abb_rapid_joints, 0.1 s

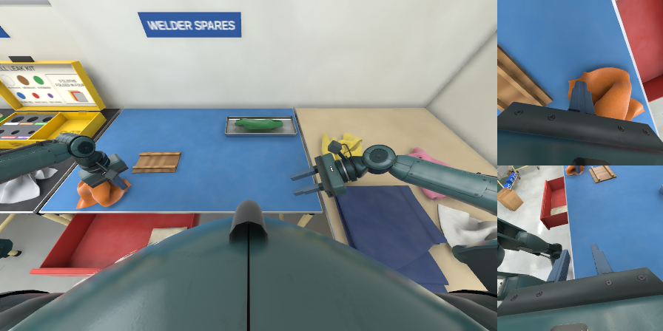R joints 49 68 -73 114 122 -44 -74, 370 -144 910, 1 82 -57, 100 -1 1, 41. L joints 66 72 -90 86 84 -66 -120, 426 463 814, 1 -1 -100, -70 71 -1, 0. Torso joints 415. Base. Head 0 52. Camera 105 0 1337, 62 0 -78, 0 -100 0
T_ROB_R: MoveAbsJ [48.5,68.4,-73.0,113.8,121.7,-44.0,-73.7], vmax, fine, tool0;
T_ROB_R: g_MoveTo 40.8;
T_ROB_L: MoveAbsJ [65.5,71.9,-89.8,86.0,84.0,-66.0,-120.0], vmax, fine, tool0;
T_ROB_L: g_MoveTo 0.0;
Set_torso [415.3];
Set_base [0.0,0.0,0.0];
Set_head [0.0,51.5];

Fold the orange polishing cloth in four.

T_ROB_R: MoveAbsJ [48.6,68.4,-73.0,113.8,121.6,-44.1,-73.6], vmax, fine, tool0;
T_ROB_L: MoveAbsJ [65.3,72.0,-89.9,85.7,84.0,-66.0,-120.3], vmax, fine, tool0;
